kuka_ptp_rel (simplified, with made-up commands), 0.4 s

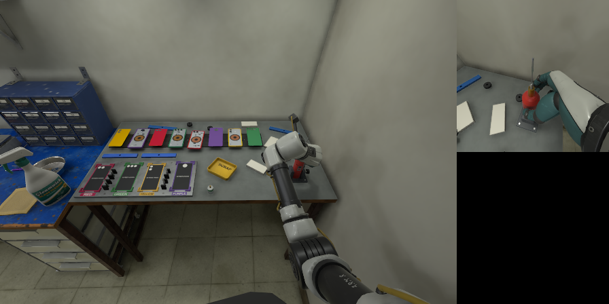R joints 28 11 79 -32 -85 109, 566 -438 132, 53 -12 -84, -24 -97 -1, 44, tips 15 17 124, 24 76 125, 6 76 125, -10 39 64, -22 39 58. Torso joints 375. Base. Head -13 42. Camera 84 -22 682, 71 -16 -69, -22 -98 0

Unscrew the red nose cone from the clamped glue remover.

PTP_REL {A1 12.95, A2 -4.02, A3 -22.11, A4 -8.48, A5 -11.91, A6 24.06}
GRIP(40.0)
SET_thumb({thumb_x 0.1, thumb_y 0.8, thumb_z 0.3})
SET_index({index_x 0.0, index_y -2.2, index_z 0.0})
SET_middle({middle_x 0.0, middle_y -2.6, middle_z 0.0})
SET_ring({ring_x 0.0, ring_y 0.1, ring_z 1.4})
SET_little({little_x -0.1, little_y -0.2, little_z 0.9})
